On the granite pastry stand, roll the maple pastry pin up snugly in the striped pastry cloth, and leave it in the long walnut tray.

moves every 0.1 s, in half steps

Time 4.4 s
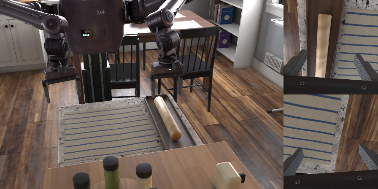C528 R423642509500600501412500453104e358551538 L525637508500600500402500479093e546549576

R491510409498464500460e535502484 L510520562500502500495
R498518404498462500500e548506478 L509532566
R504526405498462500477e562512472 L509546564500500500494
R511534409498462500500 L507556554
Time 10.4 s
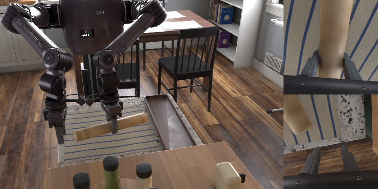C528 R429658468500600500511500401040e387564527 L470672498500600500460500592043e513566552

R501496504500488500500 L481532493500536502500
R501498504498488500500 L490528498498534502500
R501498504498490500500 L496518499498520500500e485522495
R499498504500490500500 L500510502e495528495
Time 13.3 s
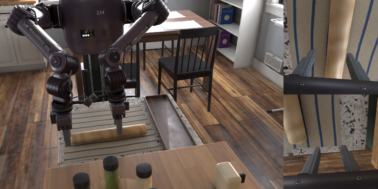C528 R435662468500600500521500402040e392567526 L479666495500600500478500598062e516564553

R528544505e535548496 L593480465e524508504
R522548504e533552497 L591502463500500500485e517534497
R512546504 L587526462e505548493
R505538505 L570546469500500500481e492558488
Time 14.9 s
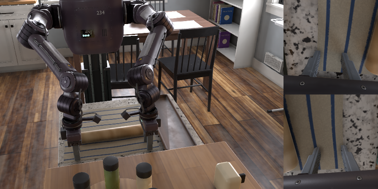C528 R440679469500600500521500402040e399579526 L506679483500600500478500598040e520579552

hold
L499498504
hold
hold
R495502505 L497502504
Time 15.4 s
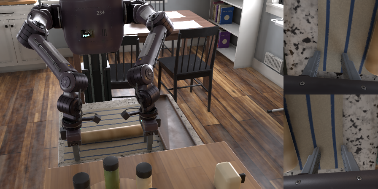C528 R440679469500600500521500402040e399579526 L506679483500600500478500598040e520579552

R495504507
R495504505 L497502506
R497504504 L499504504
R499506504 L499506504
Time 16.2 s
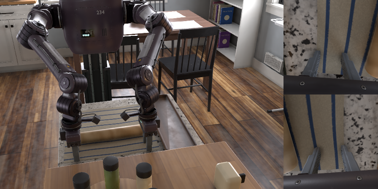C528 R440680469500600500521499402040e398580526 L506680483500600499478501598040e519580552

R499508508502500500490 L499506506502500500490
R499508508500500500490 L499508508
R497506508500500500490 L499506508500500500490
R497506508502500500490 L498506510500500500490
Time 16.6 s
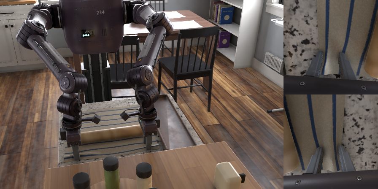C528 R440680469500600500521499402030e398580526 L506680483500600499478501598030e519580552

R497508508502500500490 L498506510502500500490
R496508510 L500506510502500500490
R496508510500500500490 L501506508500500498490
R497506508500500500490 L501506506502500498490
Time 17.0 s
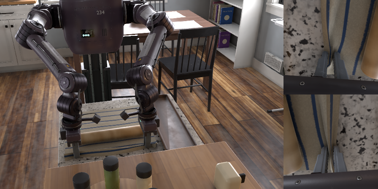C528 R440680470501600499521499402010e397580525 L505680484500600499478501598011e520580552

R497508506502500500495 L501506506502500500494
R497508506502500502495 L501508506500500500495
hold
hold
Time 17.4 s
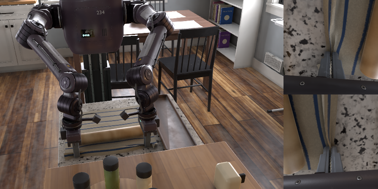C528 R440680470500600499521499402002e398580525 L505680484500600499478501598003e520580552

hold
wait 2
R494490509492500499500 L502490511492502499500
R494472513481500495500 L501472516483502495500
R492454521475500494500 L498454522477500494500
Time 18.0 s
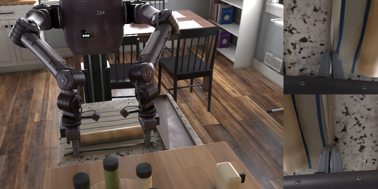C528 R439678471502600493521493403002e389576525 L506678485502600493479507598003e527576555

R491446531475500494500 L495446530474500496500
R492450537474500496500 L494450537474500496500
R491458543474500496500 L491458543474500496500
R490470547475500494500 L490470547475500494500
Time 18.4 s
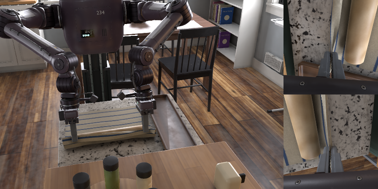C528 R438667478506596473521472406002e373568527 L504667493505596474480527594003e542568564

R489480551475500494500e455484515 L489480551475500494500e535486530
R487490553474500496500 L489490555474500496500e530492527
R489496555474500496500 L489496555474500496500e526498525
R489506553477500494500 L491506553475500494500e518508515
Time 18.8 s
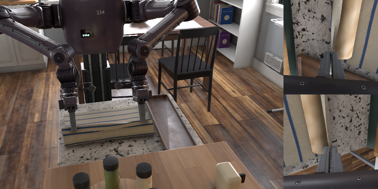C528 R435664490510589455519454413002e363566530 L501664504509589455481546587003e549566572

R490514547477500494500 L492514547475500494500e513516508
R489522541474500496500 L491520539477500494500
R493522531476500496517e494534497 L495522532476500496516e510530502
R495514517486500498500e494528499 L497514520484500497500e508526501
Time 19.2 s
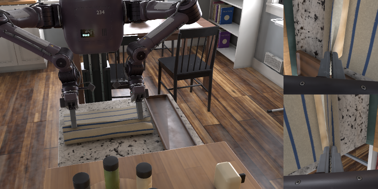C528 R433668498514579440517438423002e361571530 L500668512513578439484562577003e552570573

R499504508494500499500 Le502514498
hold
hold
hold
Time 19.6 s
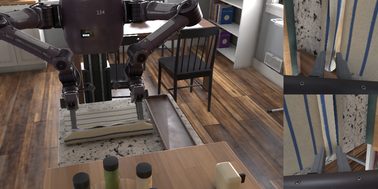C528 R433669499514577438516436425019e360572530 L500669513513577438484564575019e552572573

R499496504502500500500 L499498504502500500500
R498488514510500502500 L496488513510500502500
R496480522520500503500 L494480521520500503500
R499474518527500507500 L493474515527500507500
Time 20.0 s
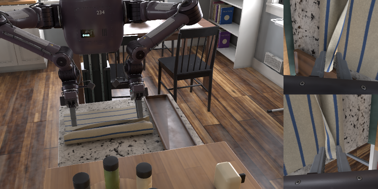C528 R433667501513582444517442420019e359570531 L499667515512582444483558580019e552570574

R505474507533500508500 L491474505533500508500
R511480494535500508500 L493478491536500506500
R513486482535500508500 L495486479536500506500
R514494474535500508500 L497494471537500508500
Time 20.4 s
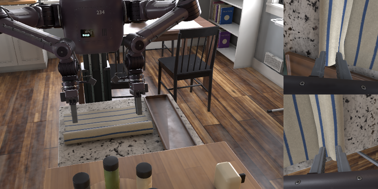C528 R435663500508594466520465408019e362567531 L498662514508594466481534592019e550566572

R515500470535500508500 L497500467537500508500
R515506472535500508500e560502484 L497506469534500506500e450502457
R514510476532500505500 L496512473530500505500e444504456
R515510480526500504500 L494510475525500506500
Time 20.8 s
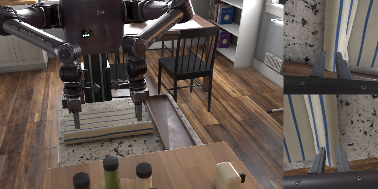C528 R438664493502600492521492403019e374567527 L497664506502600492479508597019e541567564

R513510484517500505500 L495508479519500505500
R508504491510500502500 L498506489
hold
hold
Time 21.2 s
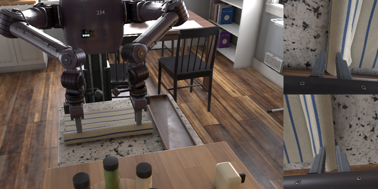C528 R440665491500600501522501402019e380568526 L497665503500600501479499598019e535568560

hold
R501514492498500502500 L497498506
R505526485496500501500 L495498507498498500500
R501520508 L497498508
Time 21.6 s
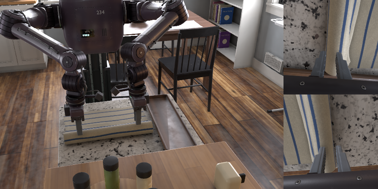C528 R440668489500600500521500402019e382570526 L496665504500600500479500598019e536568561

R492506537 L499498508
R487500553 L498500510
R487502555 L497504508
R489502553 L499510504
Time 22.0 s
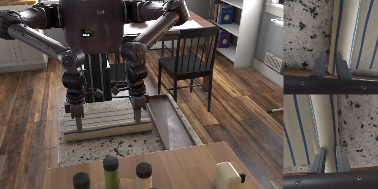C528 R438669498500600499522499402019e376570526 L496666505500600500478500598019e537568561

R489500551 L499512504
R489500553e485498504 L497512518
R489502553e487494504 L492512535
R489504555e485502504 L490506547
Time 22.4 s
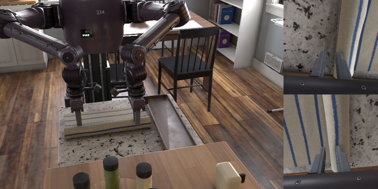C528 R436669509500600498521498402019e371569528 L495669508500600500478500598019e538570562

R489502555e483506503 L489500551
R490494549e487500504 L489502551
R492484535 L489502551
R501478496 L489502551
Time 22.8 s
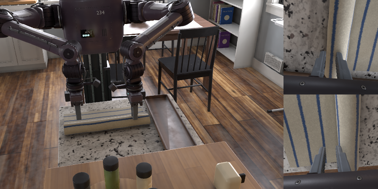C528 R434668518500600499522499402019e367569529 L493668519500600500478500598019e543570565

R509480457 L491502553
R514500440 L491500551
R513518445 L489498551
R503520482 L489500551e509496508
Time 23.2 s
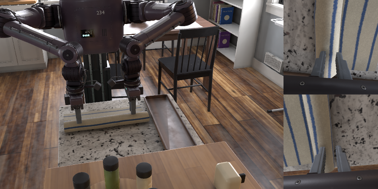C528 R437667507500600500521500402019e371569527 L490669530500600500478500598019e547570568

R494512521 L489500553
R488504545 L489500555
R489500553 L489498553
R489504553 L490490545
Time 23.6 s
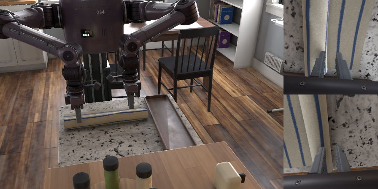C528 R435668514500600499522499402019e369570528 L488669541500600499478501598019e549570570

R489506553e491500503 L492484533
R489506553 L501480494
R487506553 L509482457
R487506553 L512500439
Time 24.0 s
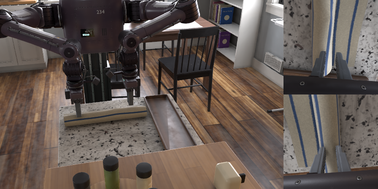C528 R433669525500600499522499402019e365570529 L488665540500600500478500598019e549568571

R489502551500500500497 L512518443
R489504555 L503520482
R489506555 L496512524e498500500
R486506557e496502501 L490504545
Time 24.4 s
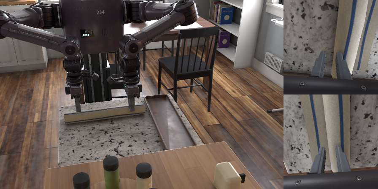C528 R430669536500600498522498402019e363571529 L489669536500600500479500598019e547570569

R487502555 L490500549
R490494549 L489500551
R494484536 L489502551
R501478496 L489502553
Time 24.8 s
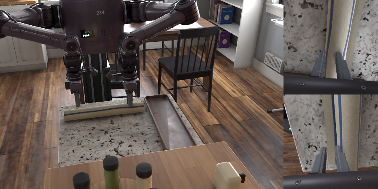C528 R428668545500600499522499402016e363570530 L487668546500600500478500598019e549570571

R509482457 L489500553
R514500440502500500503 L489500551
R511518445 L489500551
R503520482 L489502553
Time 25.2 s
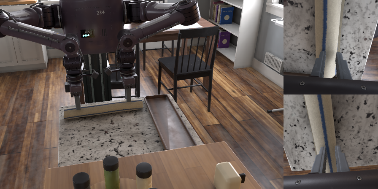C528 R430668534500600500521500402016e363570530 L484668557500600499478501598019e550571572

R496512522498500500500e502502498 L489504555e493500493
R490508545 L488504557
R489508553 L491502555
R489510551 L492496545
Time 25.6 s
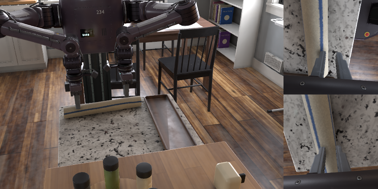C528 R429668541500600499522499402019e363570530 L482668568500600499478501598019e549571570

R492508547 L494486534502500500526
R493506543 L498480514
R493506541500500500497 L501480494500500500540
R494506537 L503482480500500500540
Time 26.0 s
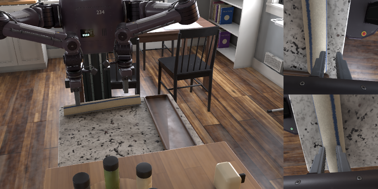C528 R427668550500600499521499402019e363571529 L481665571500600500478500598025e549569571

R495506528 L505486470500500500540
R497506516 L506492479500500498537
hold
R501506506 L500500502500500500500
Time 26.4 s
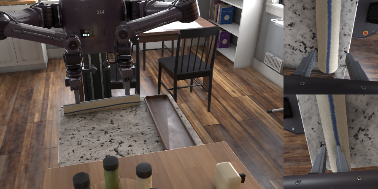C528 R426669553500600499521499402017e364572529 L482663567501600500478500598062e550568571

hold
hold
R501506504502500500503
hold
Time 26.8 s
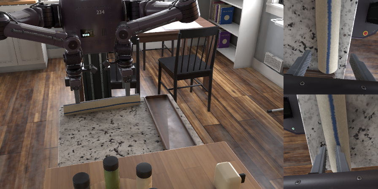C528 R426669553500600499521499402017e364572529 L482663567500600500478500598076e550568572

hold
hold
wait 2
L500500500
hold
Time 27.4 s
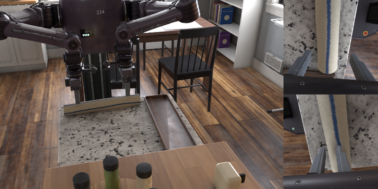C528 R426669553500600499521499402020e364572529 L482663567500600500478500598076e550568572

L500500500
hold
hold
R500506510 L490498500
R497506516 L478498496500498500500
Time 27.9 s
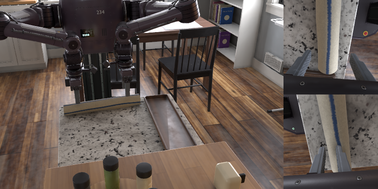C528 R426669553499600499521499402020e364572529 L481663567500600500478500598076e549568571

R497506520e504500499 L459498489500496500500e459488467
R496506522 L442498484500496500500e436470457
R497506520 L430500480e421476452
R497506516 L422504479500498500500
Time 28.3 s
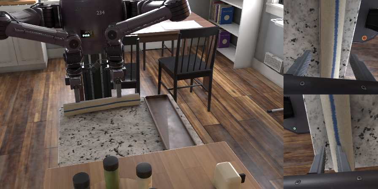C528 R425669556500600499521499402020e365572529 L470663563501600500476500597076e536564562

L422518483500496502500
L432532485
L451546488498498500500
L472554495498498500460
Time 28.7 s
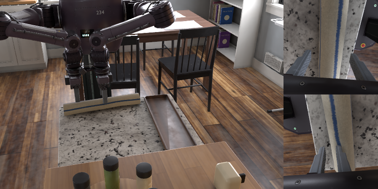C528 R425669557500600499521499402020e365572529 L455670559501600500474500597076e521570553

L490544500500500502460
L500528500500500502460
L502514500500500500460
L502504502500500500471
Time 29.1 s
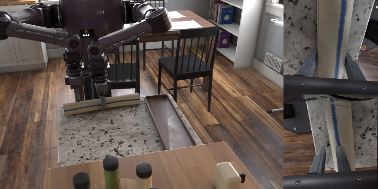C528 R425669557500600499521499402020e365572529 L454677559500600501474500596048e518575552

hold
hold
hold
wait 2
R499488504502500500506 L502492500
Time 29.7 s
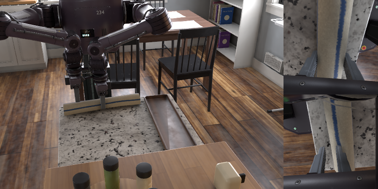C528 R425669557500600499521499402020e365572529 L454677559500600501474500596047e519575552

R498470502502500500513 L504484501498498500500
R487444492e468448521 L508472499498486500500e510480504
R472424483500500500520e447428538 L517460495500472500500e525474510
R458424473e413474546 L532454489500464500500
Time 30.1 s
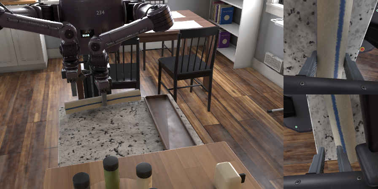C528 R422658554500600499521499402030e358562533 L456672558500600500463500593047e521571553

R446434461500500500517e400522552 L547454484500464500500
R433450450e406508563 L563458474500464500500
R428462443500500502506e421480570 L575464466500464500500e566456543
R428470443e437474571 L583470467500464500500e563458549
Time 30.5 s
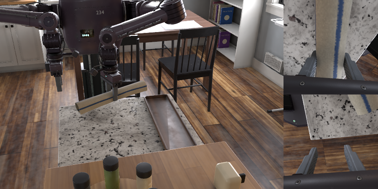C528 R408646544500600499521499402053e337562547 L469663552500600500439500579047e535564561

R432478448500500502507e451482563 L586476468500464500500e564478551
R448486461e469496541 L587482466500464500500e561494549
R466492474e483504519 L587486464500464500500e555498550
R484496487e493504505 L587490464500464498500
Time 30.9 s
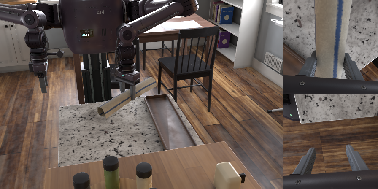C528 R397643534500600500521500402060e329560558 L487659544500600501420499560048e549561573

L587494464498466498500
R500500502 L587498464498466500500
L589500466500464500500
L587504466500464500500
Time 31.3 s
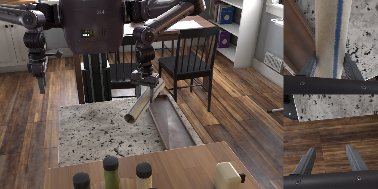C528 R396643534500600499521500402060e328561558 L507659536500600500407500536048e558563582

L583508467500464500500
L574514470500464498500e510508512
L563516474498464498500e505508505
L548518480498464500500e502510500
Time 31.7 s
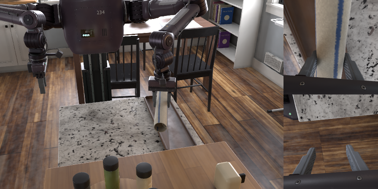C528 R396643534499600499521500402060e328561558 L523663529500600500400500510048e561566586

L535520488500464500500
L519516493500464500500
L509512497498468500500
L502506500498480500500
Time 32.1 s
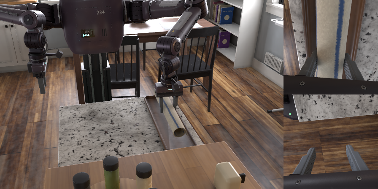C528 R396643534499600499521500402060e328561558 L529667527500600500401500483048e561569587

hold
hold
hold
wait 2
R500500500 L498494502
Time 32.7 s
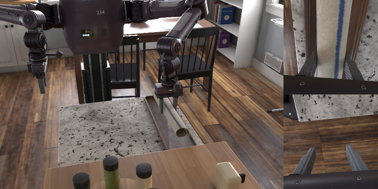C528 R396643534499600499521500402060e328561558 L529668527500600500402500480048e562569587

hold
hold
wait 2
L497504504
L495512503
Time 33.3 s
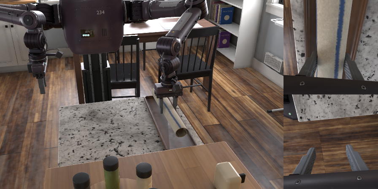C528 R396643533499600499521500402060e329561558 L528668527500600500402500481048e561569586

R500498502 L496524501
L498530502
L498526502
L500518502500500500510
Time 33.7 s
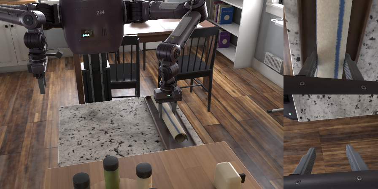C528 R396643533499600499521500402060e329561558 L528674527500600500402500481048e561572585

L500508502500500500503
L498500502500500500515
hold
hold
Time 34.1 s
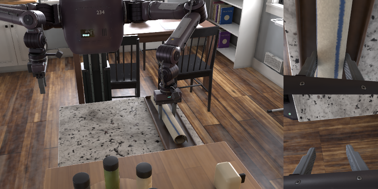C528 R396643533499600499521499402060e329561558 L528675527500600501402500481048e560573584

hold
hold
hold
hold
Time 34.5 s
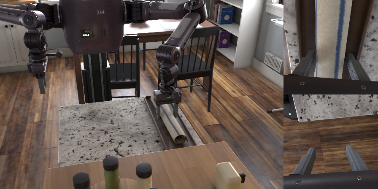C528 R396643533499600499521500402060e329561558 L528675526500600501402500481063e560573584

hold
hold
hold
hold
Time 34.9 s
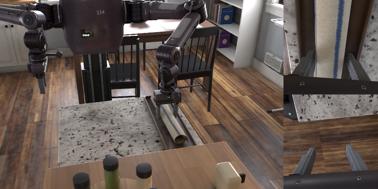C528 R396643533499600499521500402060e329561558 L528675526500600501402500481063e560573584

hold
L502484502
L502468502
L501444504e502472511
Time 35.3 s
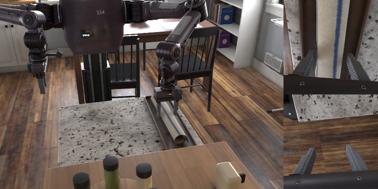C528 R396643533499600499521500402060e329561558 L528671527500600500402500481063e561572585

L503422509500500500504
L504406513
L507402519500500500508e505456529
L514408527e504450535
